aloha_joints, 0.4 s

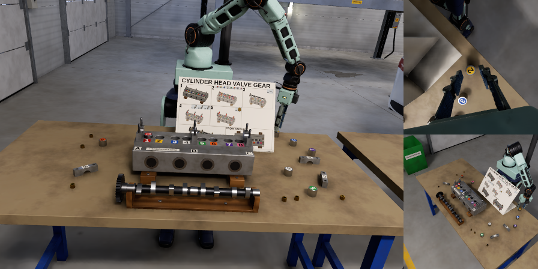R joints -37 54 36 110 -47 39 44, 199 388 857, -6 -9 -99, -86 50 1, 49. Torso joints 446. Base. Camera 1583 -66 1387, -92 7 -39, 4 100 7
[-0.647, 0.937, 0.621, 1.928, -0.824, 0.676, 0.759, 0.35, 0.446, 0.000, 0.000, 0.000]

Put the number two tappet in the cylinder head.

[-0.657, 0.949, 0.605, 1.927, -0.834, 0.659, 0.767, 0.35, 0.447, 0.000, 0.000, 0.000]
